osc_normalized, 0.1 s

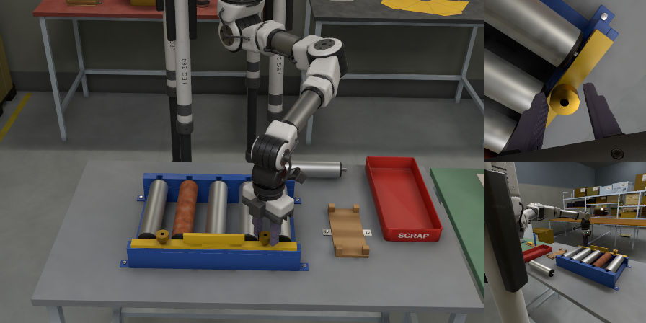R 849 -97 100, 0 0 -100, 85 52 0, 39. Base. Camera 1815 -417 989, -80 22 -56, 25 97 1

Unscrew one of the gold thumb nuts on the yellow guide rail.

[-0.003, -0.003, 0.002, 0.000, -0.007, -0.158, 0.29, 0.000, 0.000, 0.000]
